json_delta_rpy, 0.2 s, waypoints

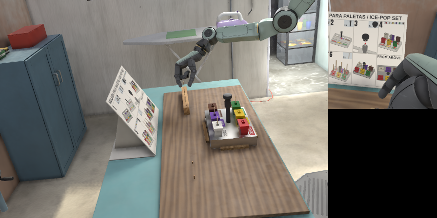R 741 186 161, -12 53 -84, 98 20 -1, 11, tips 20 35 148, 21 78 150, 8 53 89, -14 48 79. Base. Camera 205 1487 724, 41 -80 -44, -91 -40 -12

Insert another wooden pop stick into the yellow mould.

{"arm": {"position": {"x": 2.4, "y": -3.8, "z": -16.0}, "rotation": {"roll": 0.2, "pitch": 0.0, "yaw": -0.1}, "thumb": {"thumb_x": 0.0, "thumb_y": 0.5, "thumb_z": 0.0}, "index": {"index_x": -0.1, "index_y": -0.2, "index_z": -0.1}, "middle": {"middle_x": 0.0, "middle_y": 0.1, "middle_z": 0.2}, "ring": {"ring_x": 0.0, "ring_y": -0.2, "ring_z": -0.6}}, "base": {"forward": -0.1, "left": 0.0, "turn_left": 0.0}}
